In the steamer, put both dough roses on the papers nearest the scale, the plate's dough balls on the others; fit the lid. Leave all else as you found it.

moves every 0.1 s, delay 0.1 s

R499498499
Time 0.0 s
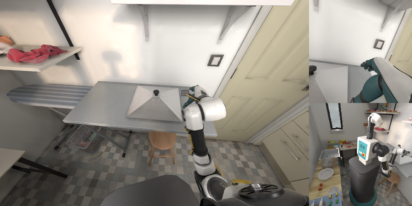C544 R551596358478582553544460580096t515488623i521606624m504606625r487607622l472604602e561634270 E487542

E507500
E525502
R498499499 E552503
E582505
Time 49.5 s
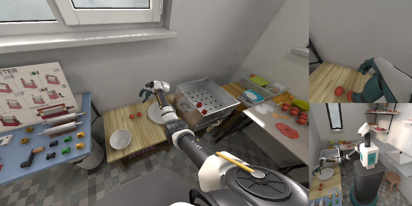C548 R484649396450584479462501593057t515511624i524583625m506583626r491540566l478539560e533613305 E478542

R500519499e501527502
R499519499500500500500e501527502
R499518499e501527502
R500517499e501528502
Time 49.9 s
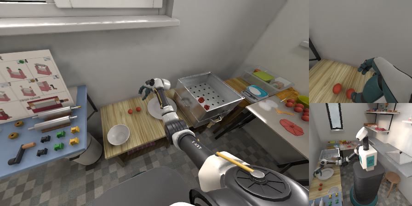C550 R487648391450584479462501593057t515511624i524583625m506583626r491540566l478539560e535614300 E478542

R500517499e501528502
R500518499e501529502
R499517499e501529502
R499515499e501529503
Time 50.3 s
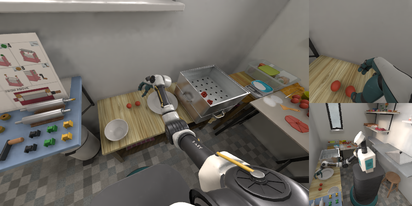C553 R489645386450584479463501593057t515511624i524583625m506583626r491540566l478539560e538616295 E478542

R499510499e501529504
R500504499501500500500e501520503
R500499499
R500495499
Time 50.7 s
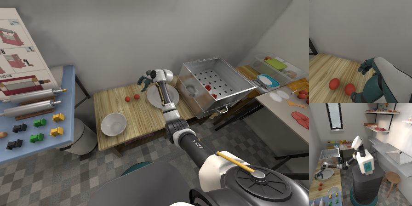C555 R492640381450584480463500593057t515511624i524583625m506583626r491540566l478539560e541615291 E478542

hold
hold
hold
R499501499
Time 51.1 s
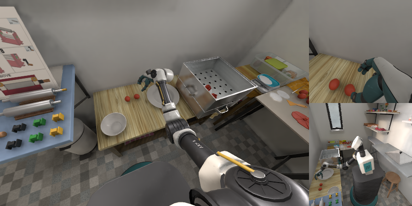C555 R492639382450584480463500593057t515511624i524583625m506583626r491540566l478539560e541615291 E478542

R498506498
R497514498
R496526497
R494534496
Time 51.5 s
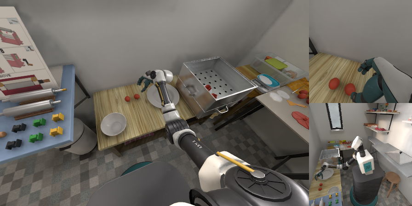C555 R491644381450584480463500593057t515511624i524583625m506583626r491540566l478539560e540616290 E478542

R491537494
R488534493
R488527493
R489520494
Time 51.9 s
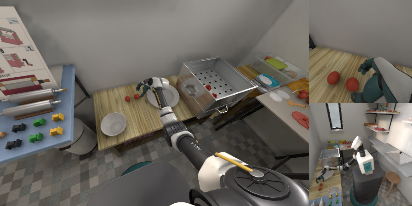C555 R487659379449584479463500593057t515511624i524583625m506583626r491540566l478539560e537617288 E478542

R491513496
R493509497
R496505498
R498501498
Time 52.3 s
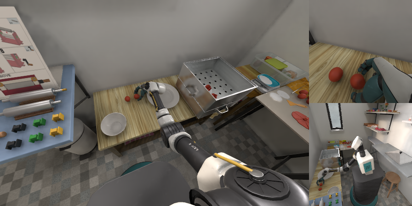C555 R484665378449584480463500593057t515511624i524583625m506583626r491540566l478539560e535617288 E478542

hold
Rt500507500i500494500m500494500
Rt500502500i500499500m500499500
Rt500503500i500499500m500498500r499500499l500500499
Rt500503500i500499500m500498500r499500498l500500498
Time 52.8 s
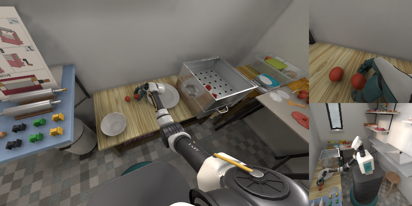C555 R483665378450584480463500593051t515514624i524581625m507580625r490540566l478539559e534617287 E478542

Rr500500497
Rr500501498l501500498
Rt500502500i500498500m500498500
Rt500502500r500501499
Ri500498500
Rt500502500i500498500m499498500
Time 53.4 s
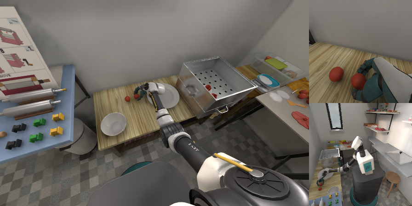C555 R483665378450584480463500593042t515519624i524576625m506577625r490541563l479539557e534617287 E478542

hold
Rt500502500i500498500m500498500
Rm500498500
Rt500502500i500498500m500498500
Rm500498500
Rt500502500m500498500
R500498499t500503500i500498500m500498500
R502494499m500498500
R504490500m500498500
R506485502t500503499i499498499m500497499
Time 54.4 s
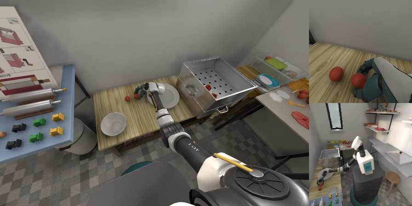C555 R484664378450584480463500593036t515522625i524573626m507573625r490541563l479539557e535617287 E478542

R507481503
R509477503i500498500
R510475503
R509478502
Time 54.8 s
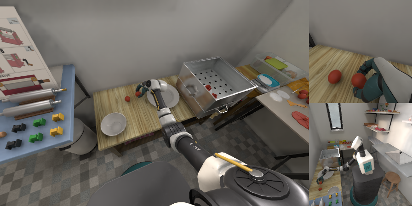C555 R488657380450584480463500593034t515523624i524572625m507572625r490541563l479539557e538617288 E478542

R506484502
R503492501
hold
hold
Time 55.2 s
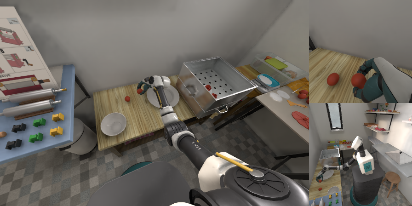C555 R490652381450584480463500593033t515523624i524572625m507572625r490541563l479539557e539616289 E478542

R505493498
R513487498
R522479498501499498500
R531473498502498497500
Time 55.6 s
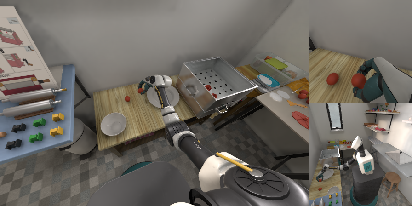C555 R493649380450584480463500593033t515523624i524572625m507572625r490541563l479539557e543617289 E478542

R537468498502498497500
R541466498501498497500
R542465498501498497500
R542466498502498496500
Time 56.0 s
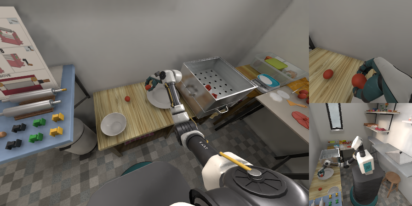C555 R509636380454587481460500592033t515523624i524572625m507571625r490541563l479539557e557615291 E478542

R543467497502497496500
R544467498502497496500
R545468498502498496500
R545469498502498496500
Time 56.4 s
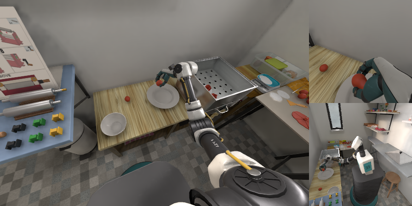C555 R528623380460590482457499590033t515523624i524571625m507571625r490541563l479539557e574609293 E478542

R545470497502498497500
R546470497502497497500
R546472497501497496500
R546473498502498496500
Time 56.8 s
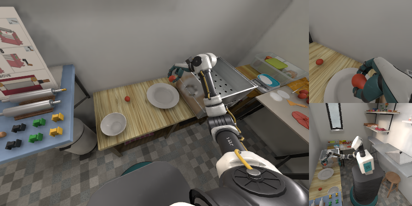C555 R547612379466592483454499589033t515523624i524571625m507571625r490541563l479539557e591598293 E478542

R547473498502498496500
R548474497502498496500
R548476497502497496500
R548478497502497496500
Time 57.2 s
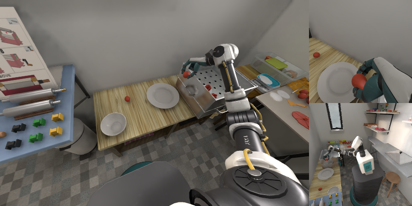C555 R568602379471595485451499587033t515523624i524571625m507571625r490541563l479539557e603585291 E478542

R548479497502498495500
R547481497502498495500
R541489496502498496500
R532500497502498497500
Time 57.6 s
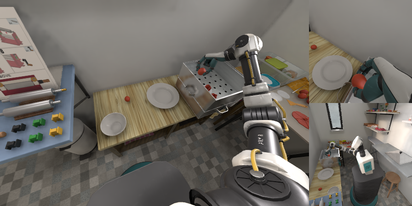C555 R588594378478597487448500585033t515523624i524571625m507571625r490541563l479539557e608576290 E478542

R520516497
R511529498
R504539498
R500542498
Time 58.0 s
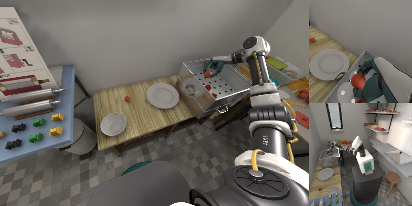C555 R596603378480597488447500585033t515523624i524571625m507571625r490541563l479539557e610577287 E478542

R498544498
R499542498
R499538498
R499533498
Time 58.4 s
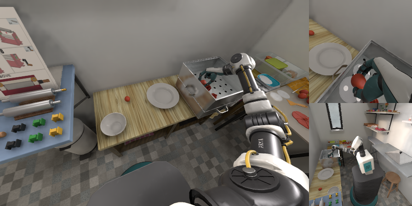C555 R596622378480597488447500585033t515523624i524571625m507571625r490541563l479539557e608584285 E478542

R499524498
R499517498
R499511498
R499509498
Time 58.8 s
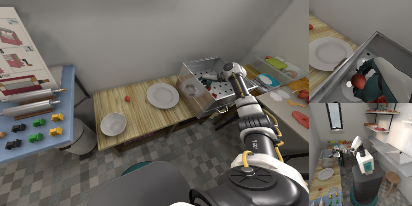C555 R596632378480597488447500585033t515523624i524571625m507571625r490541563l479539557e606588285 E478542

R499504499
R499500499
hold
R500498498
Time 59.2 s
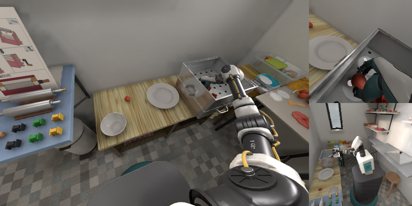C555 R596635378480597488447500585033t515523624i524571625m507571625r490541563l479539557e606588286 E478542

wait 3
Rt500499500i500502500m500502500r500500501
Rt500494501i500506500m500506501r500500502l500500502
Rt500490501i500508500m500508501r500499503
Rm500507500r500500502
Rr500500502l500500501
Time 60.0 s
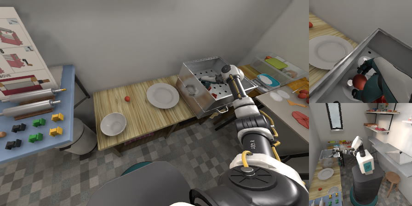C555 R596635378480597488447500585049t515515625i524579625m507579625r490540565l479539559e606588286 E478542

Rr500500501l500500501
hold
R499497498
R499490498
R499482498
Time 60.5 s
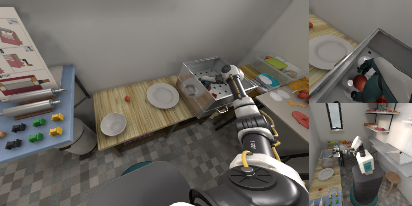C555 R596634378480597488447500585052t515513625i524580625m507581625r490540566l479539559e606588285 E478542

R500474498
R500469498
R499460499
R499452499
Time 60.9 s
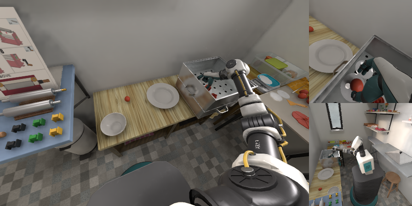C555 R596621378480597488447500585052t515513625i524580625m507581625r490540566l479539559e609583285 E478542

R499447498
R498446498t500497499i500503500m500502500
R492454498
R484464498
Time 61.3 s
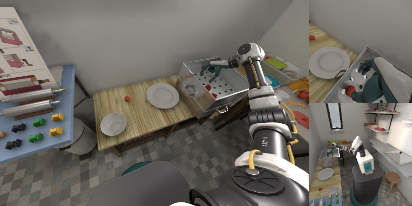C555 R594601378480597488447500585055t515511624i524582625m507582625r490540566l479539559e610576288 E478542

R472481497499501502500
R461495498498502504500
R453506498498502504500
R448511498498502504500
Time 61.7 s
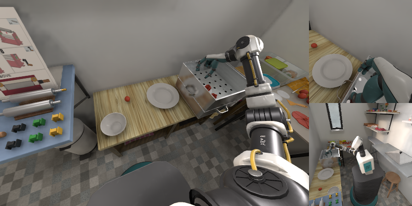C555 R580598378476596486449500586057t515510624i524582625m507582625r490540566l479539559e607580289 E478542

R447514497498503504500
R447515498498503504500
R449516498499502504500
R448518498499502504500
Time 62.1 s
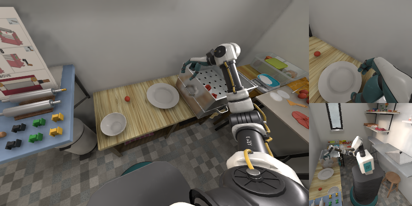C555 R557605377470594485452499588057t515510624i524582625m507582625r490540566l479539559e598592291 E478542

R449519498498502504500
R449519498498502504500
R449520498498502504500
R450521497498502503500
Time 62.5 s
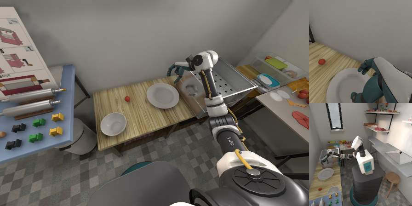C555 R536613377464592483455499589057t515510624i524582625m507582625r490540566l479539559e581605293 E478542

R450522497499502503500
R452523498499502503500
R452525498498502504500
R452525498498503504500
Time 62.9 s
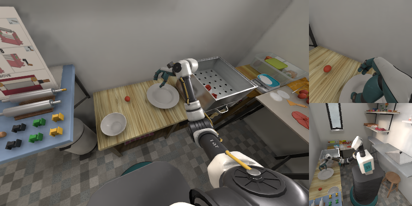C555 R516624376459589481457500590057t515510624i524582625m507582625r490540566l479539559e562614291 E478542

R451525498499503504500
R452526498499502503500
R453527498499502503500
R454528498499502503500
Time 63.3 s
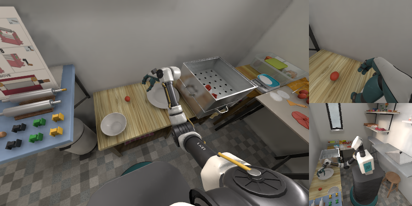C555 R496635375454587480461500592057t515510624i524583625m507582625r490540566l479539559e544618288 E478542

R458526498499502503500
R463522499499502503500
R471517499
R481511498500501501500
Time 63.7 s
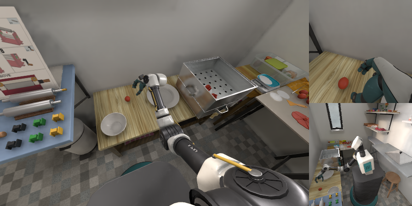C555 R480646375450584480463500593057t515510624i524583625m507582625r490540566l479539559e532618285 E478542

R491504498
hold
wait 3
R500498500
hold
